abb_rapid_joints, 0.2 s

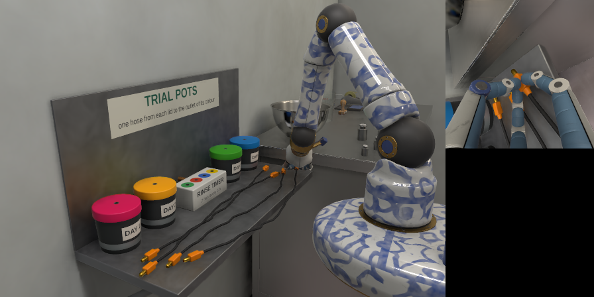R joints 33 37 0 130 -139 39 -10, 422 -360 32, 31 -70 -65, -24 60 -76, 6, tips 0 -6 142, 13 3 145, -13 3 145. Torso joints 534. Base. Camera 1 855 484, 49 -82 -29, -86 -51 -2
MoveAbsJ [33.2,36.7,0.1,130.3,-138.9,39.2,-10.0], vmax, fine, tool0;
g_MoveTo 6.0;
Set_thumb [0.0,-6.4,141.8];
Set_index [13.0,3.3,144.8];
Set_middle [-12.7,3.2,144.9];
Set_torso [533.9];
Set_base [0.0,0.0,0.0];

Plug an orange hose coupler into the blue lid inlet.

MoveAbsJ [34.8,31.1,0.9,129.8,-134.4,32.1,-8.7], vmax, fine, tool0;
g_MoveTo 0.0;
Set_thumb [0.0,-2.1,139.3];
Set_index [-6.0,-2.2,133.8];
Set_middle [6.3,-2.3,133.9];
Set_base [-0.2,0.1,0.0];
